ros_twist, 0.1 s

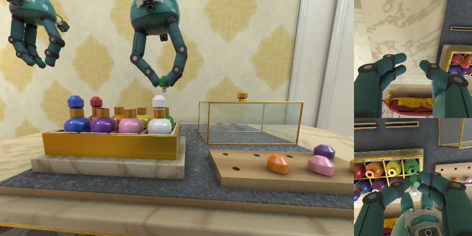R 417 60 962, 0 -10 -100, 1 -100 10, 10, tips 0 -12 144, 12 16 146, -12 15 146. L 465 373 1021, 1 -1 -100, 0 -100 1, 22, tips 0 20 145, 12 -19 146, -12 -19 147. Base. Head 5 8. Camera 181 8 917, 99 9 -14, 9 -100 0

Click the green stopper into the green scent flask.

right_twist: {linear: {x: 0.005, y: 0.002, z: -0.054}, angular: {x: 0.00, y: 0.00, z: 0.00}}
right_gripper: {position: 0.000}
right_thumb: {thumb_x: 0.000, thumb_y: 0.000, thumb_z: 0.000}
right_index: {index_x: 0.000, index_y: 0.000, index_z: 0.000}
right_middle: {middle_x: 0.000, middle_y: 0.000, middle_z: 0.000}
left_twist: {linear: {x: 0.000, y: 0.000, z: 0.000}, angular: {x: 0.00, y: 0.00, z: 0.00}}
left_gripper: {position: 0.022}
left_thumb: {thumb_x: 0.000, thumb_y: 0.000, thumb_z: 0.000}
left_index: {index_x: 0.000, index_y: 0.000, index_z: 0.000}
left_middle: {middle_x: 0.000, middle_y: 0.000, middle_z: 0.000}
cmd_vel: {linear: {x: 0.000, y: 0.000}, angular: {z: 0.00}}
head: {pan: 0.00, tilt: 0.00}
